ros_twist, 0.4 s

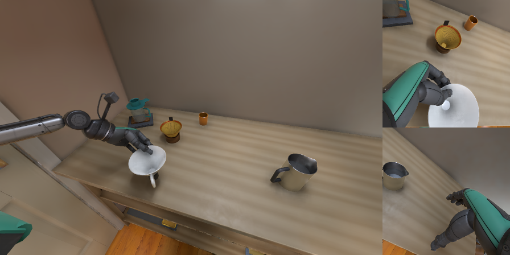R 364 -432 232, 0 0 -100, 100 0 0, 96, tips 15 -12 123, 21 106 124, 4 106 125, -13 107 122, -28 104 102. L 412 260 112, -14 -79 -60, -83 -23 50, 0, tips 15 -41 124, 22 -53 126, 5 -53 124, -13 -48 122, -27 -50 110. Base. Head 15 33. Camera 144 24 479, 73 23 -64, 26 -96 -4

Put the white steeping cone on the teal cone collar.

right_twist: {linear: {x: 0.000, y: 0.000, z: 0.000}, angular: {x: 0.00, y: 0.00, z: 0.00}}
right_gripper: {position: 0.096}
right_thumb: {thumb_x: 0.000, thumb_y: 0.000, thumb_z: 0.000}
right_index: {index_x: 0.000, index_y: 0.000, index_z: 0.000}
right_middle: {middle_x: 0.000, middle_y: 0.000, middle_z: 0.000}
right_ring: {ring_x: 0.000, ring_y: 0.000, ring_z: 0.000}
right_little: {little_x: 0.000, little_y: 0.000, little_z: 0.000}
left_twist: {linear: {x: 0.105, y: 0.104, z: 0.095}, angular: {x: 0.00, y: 0.00, z: 0.41}}
left_gripper: {position: 0.000}
left_thumb: {thumb_x: 0.000, thumb_y: 0.000, thumb_z: 0.000}
left_index: {index_x: 0.000, index_y: 0.000, index_z: 0.000}
left_middle: {middle_x: 0.000, middle_y: 0.000, middle_z: 0.000}
left_ring: {ring_x: 0.000, ring_y: 0.000, ring_z: 0.000}
left_little: {little_x: 0.000, little_y: 0.000, little_z: 0.000}
cmd_vel: {linear: {x: 0.000, y: 0.000}, angular: {z: 0.000}}
head: {pan: 0.00, tilt: 0.00}
